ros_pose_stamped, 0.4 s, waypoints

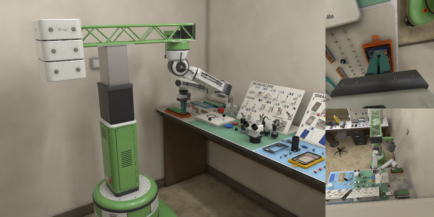R 555 265 59, 0 0 -100, -100 -3 0, 9. Base. Camera -643 -1448 671, 49 83 -28, 86 -51 -3
pose: {position: {x: 0.5548, y: 0.2653, z: 0.0585}, orientation: {x: 0.716, y: -0.698, z: 0.001, w: 0.000}}
gripper: {position: 0.0086}
base: {forward: 0.0000, left: 0.0000, turn_left: 0.000}

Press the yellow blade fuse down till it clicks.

pose: {position: {x: 0.5544, y: 0.2651, z: 0.0566}, orientation: {x: 0.716, y: -0.698, z: 0.001, w: 0.000}}
gripper: {position: 0.0000}
